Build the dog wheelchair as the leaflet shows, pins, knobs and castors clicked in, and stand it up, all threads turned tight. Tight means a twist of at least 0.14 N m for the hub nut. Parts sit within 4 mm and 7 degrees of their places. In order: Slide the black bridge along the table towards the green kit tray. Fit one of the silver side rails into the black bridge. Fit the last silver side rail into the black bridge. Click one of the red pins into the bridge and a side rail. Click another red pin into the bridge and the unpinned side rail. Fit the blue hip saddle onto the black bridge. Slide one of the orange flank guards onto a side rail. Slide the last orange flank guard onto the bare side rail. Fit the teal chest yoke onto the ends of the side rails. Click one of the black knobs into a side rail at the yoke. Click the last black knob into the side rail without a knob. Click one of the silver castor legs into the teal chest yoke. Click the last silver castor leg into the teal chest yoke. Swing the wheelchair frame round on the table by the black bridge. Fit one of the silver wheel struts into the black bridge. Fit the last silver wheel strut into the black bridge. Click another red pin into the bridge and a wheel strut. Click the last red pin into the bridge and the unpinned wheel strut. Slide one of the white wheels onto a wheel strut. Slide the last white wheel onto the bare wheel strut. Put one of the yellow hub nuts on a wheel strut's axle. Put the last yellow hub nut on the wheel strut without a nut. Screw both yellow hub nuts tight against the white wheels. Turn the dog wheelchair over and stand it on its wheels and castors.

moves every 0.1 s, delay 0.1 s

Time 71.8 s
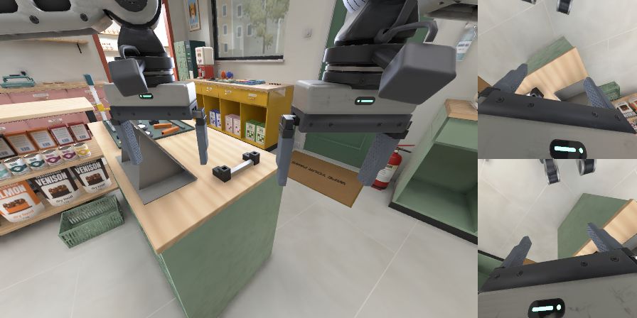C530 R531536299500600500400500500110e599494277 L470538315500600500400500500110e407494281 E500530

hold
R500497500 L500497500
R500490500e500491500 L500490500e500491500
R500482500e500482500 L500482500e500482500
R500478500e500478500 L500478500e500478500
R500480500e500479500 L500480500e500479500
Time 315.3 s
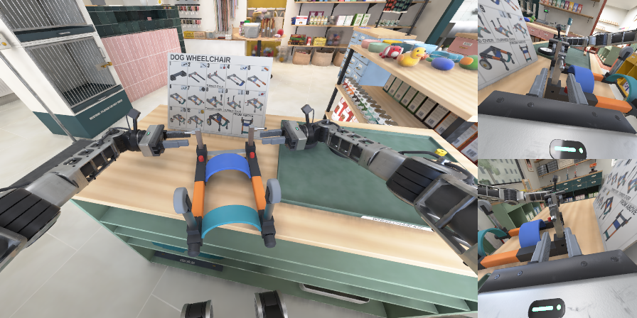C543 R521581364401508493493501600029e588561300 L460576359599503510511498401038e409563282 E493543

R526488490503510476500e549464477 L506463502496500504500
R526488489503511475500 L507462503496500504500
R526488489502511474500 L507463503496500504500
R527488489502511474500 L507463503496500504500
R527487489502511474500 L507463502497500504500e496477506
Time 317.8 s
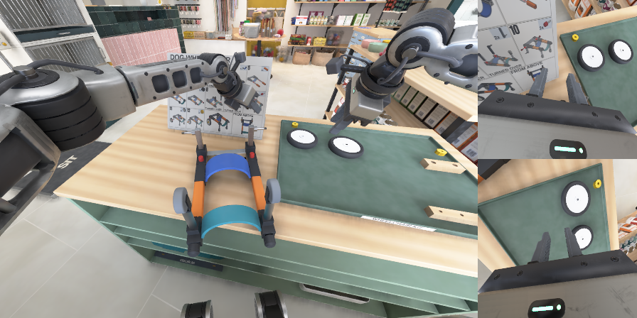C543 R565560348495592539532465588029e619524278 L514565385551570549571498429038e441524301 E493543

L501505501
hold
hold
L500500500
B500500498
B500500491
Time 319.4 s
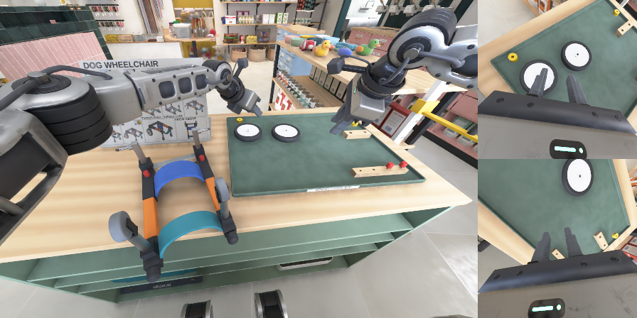C543 R565560347495592539532465588029e618524281 L515569385550570550571499430038e441526299 E493543

B500500419
B500500418
B500500418
B500500420
B500500424
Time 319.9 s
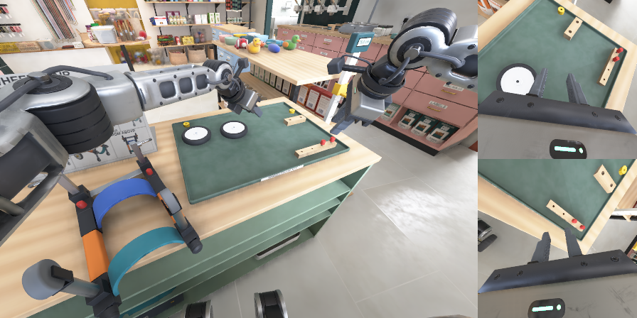C543 R565560347495592539532465588029e618524282 L515569385550570550571499430038e441526299 E493543

B500500428
B500500433
B500500440
L499500500 B500500447
R499500500 B500500455
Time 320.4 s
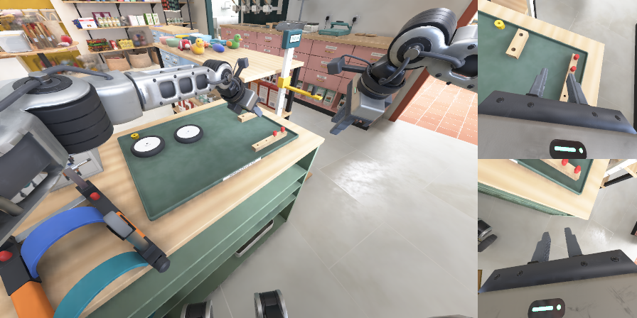C543 R565560347495592539532465588029e618524280 L515569385550570550571499430038e442526300 E493543

L499500500 B500500463
L499500500 B500500472
B500500482
R499500501 L499500500 B500500492
L498500500
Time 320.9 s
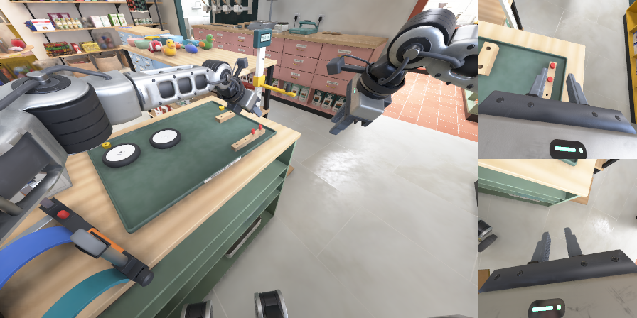C543 R565560347495592539532465588029e619524279 L515569385550570550571499430038e443526301 E493543

hold
R500500500
hold
hold
L500505502
L501512504
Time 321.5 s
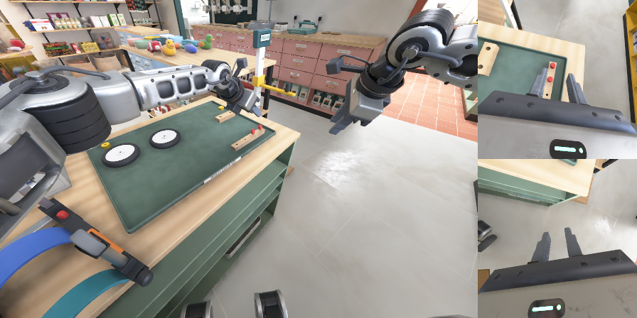C543 R565560348495592539532465588029e619524279 L514569385550570550571499430038e442526301 E493543

L502523507
L503530508
L502532507
L501529504
L500526502
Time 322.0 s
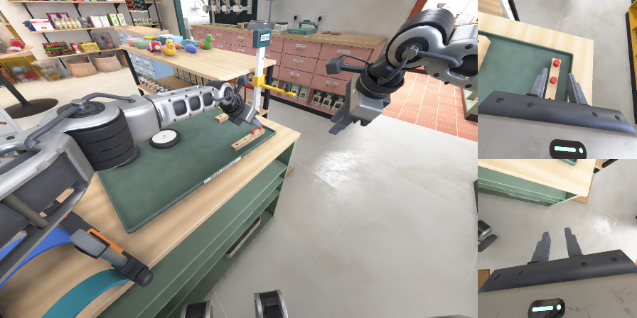C543 R565560348495592539532465588029e619524279 L515582389550570550571499430038e448534301 E493543

L499523501
L500514500
hold
L500500500
hold
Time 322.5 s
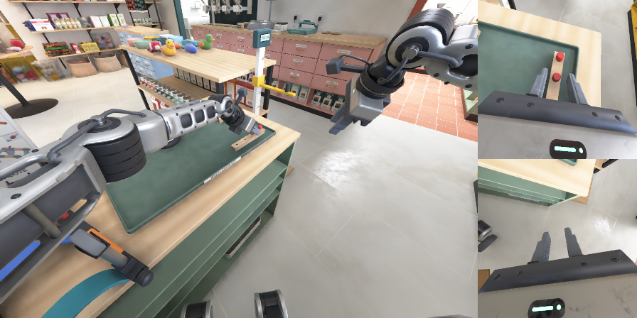C543 R565560348495592539532465588029e619524279 L515590389550570550571499430038e451540300 E493543

R499500501500500500509 L500500500500500500462
R496502504500500502500 L500500500
R491504510500500504500
R483506520499501508500
R474509530498501512500
R466512539498501515500 L500496500
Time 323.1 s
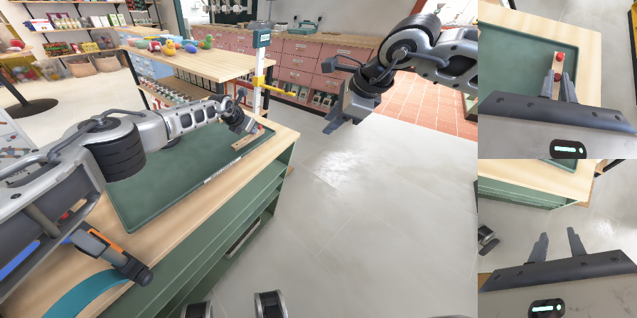C543 R561561352490592538534467588038e617524282 L515590389550570550571499430014e451540300 E493543

R461514545499501518500 L500491500
R458514547499502519500 L500485500
R458514548499502519500 L499480500
R458514549499502520500 L494475496497497498500
R459513548499502519500 L487475491493493496500
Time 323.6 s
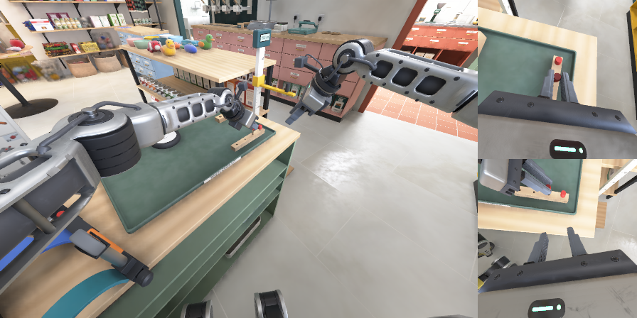C543 R543567373465587535544482588038e603529298 L515585389550570550571500430014e449536301 E493543

R464511542499501517500 L477480484488488492500
R470508535499501514500 L469487477484484490500
R479506525500501510500 L464492474482482489500
R487504515501501506500 L463493473481481488500
R495502507501501503500 L463493473481480488500
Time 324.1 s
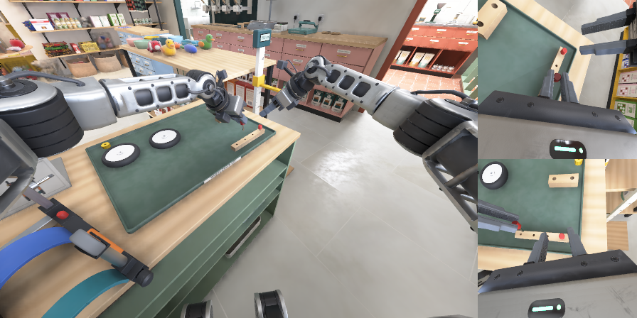C543 R523574395441573533549500587038e582537310 L502575380549574546584475451014e430526299 E493543

L464492473480480488500
L464493473480481487500e463488482
L464492474481481487500e464490480
L464492474481480488500
L464492473480480488500
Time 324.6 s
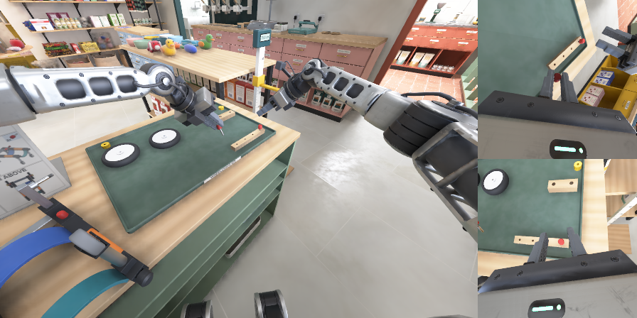C543 R522574397439571535549500587038e580538310 L483571366551577538584445497014e408520290 E493543

L464492473480481488500
L464492474481481488500
L465492474481481488500
L464492474481480488500
L464492474481480488500
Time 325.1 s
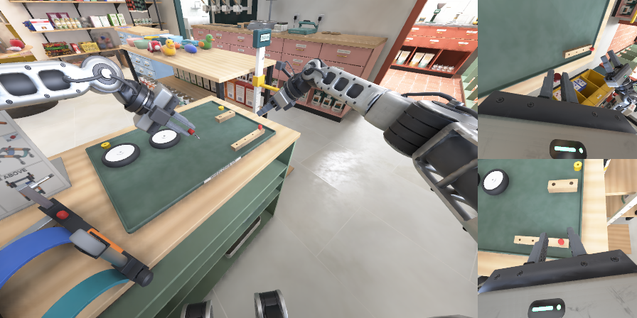C543 R522574397439571535549500587038e580538310 L465567353555577532565436541014e391518276 E493543

L464491474481481488500
L465492474480481488500
L465491475480481488500
L465491475481481488500
L465491475482481488500
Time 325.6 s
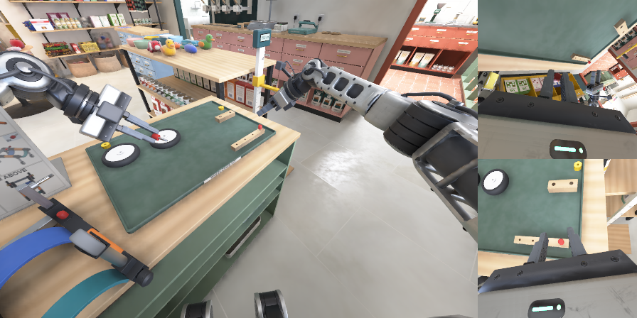C543 R522574397439571535549500587038e580538310 L446562339562574526529447580014e379520258 E493543

L469493478484483489500
L475494482487487492500
L483496488491491495500
L490497493494494496500
L495499497
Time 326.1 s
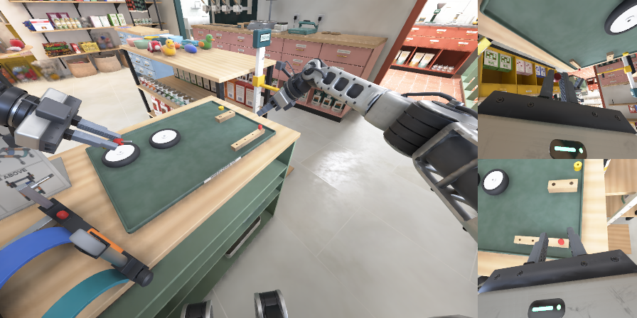C543 R522574397439571535549500587038e580538310 L430558327568569526492472596014e373523243 E493543

hold
hold
hold
R500507500
R500515499
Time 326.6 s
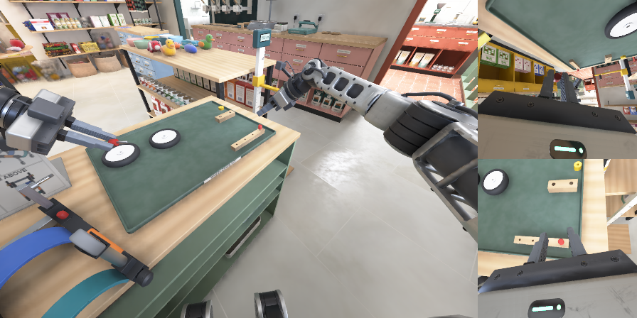C543 R522574397439571535549500587038e580538310 L429557326569568526490474596014e373523242 E493543

R499525499
R500530499500500501500
R500530500
R500524500
R499514500
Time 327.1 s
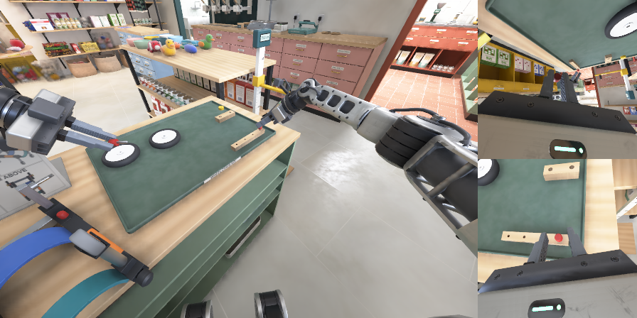C543 R522588397438571534549501587038e579544310 L429557326568568526490474596014e373523242 E493543

hold
hold
hold
R501500500500500500462 L503499505501500500500
L506498512503500500500
L511497522507500501500e504494514
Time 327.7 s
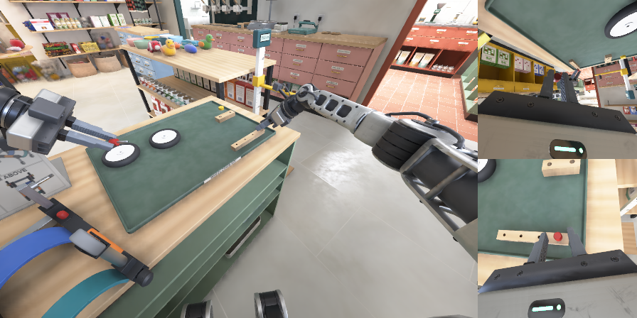C543 R521590397438571535549501587038e578546310 L429557326568568526490474596014e373523243 E493543

R500500500 L516497531510500501500e506493519
R500496500 L522495542514499501500e510494528
R500491500 L525495548515499500500e513497533
R500484500 L523494545514500500500e514498532
R499480499499501500500 L519494537513500500500
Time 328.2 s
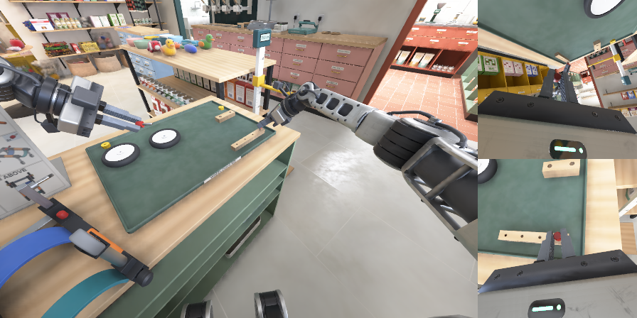C543 R521589397438571535549501587014e579545310 L437555342568564537490458590014e378520255 E493543

R500477496496504502500 L513496526509499500500
R501479492491508505500 L507498516506499500500
R502487487486513508500 L503498508
R502496483483517510500e521495491
R503502482481519511500
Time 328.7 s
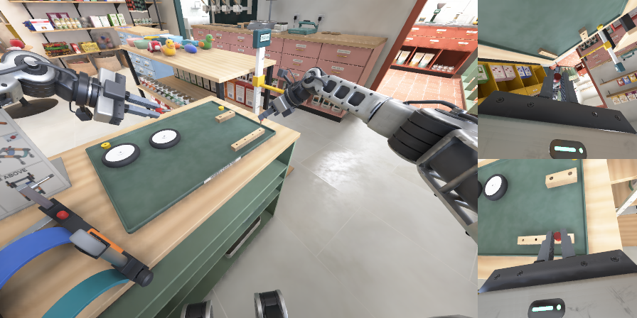C543 R522578394438571533559515579014e584541309 L445554357567557548490443582014e382521264 E493543

R503503482480519511500
R502503481479518510500
R502503481479518510500
R502503482479518510500
R503503482479518509500
